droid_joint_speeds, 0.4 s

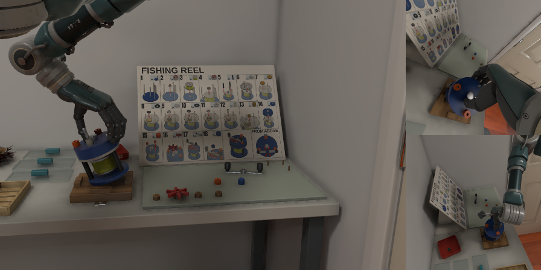R joints 105 33 -127 106 -101 98 -11, 502 -213 133, 11 -9 -99, -10 -99 7, 54, tips 16 14 124, 22 84 125, 4 83 126, -12 78 122, -27 77 109. Torso joints 772. Base. Camera -369 -321 361, 96 -14 -26, -14 -99 1

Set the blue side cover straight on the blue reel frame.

[0.01, 0.17, 0.01, 0.01, 0.00, -0.17, -0.14, 0.60, -0.001, -0.003, 0.000, -0.002, 0.003, 0.000, 0.001, 0.002, 0.000, 0.000, 0.000, 0.000, 0.000, 0.000, 0.000, 0.002, 0.000, 0.000, 0.000]
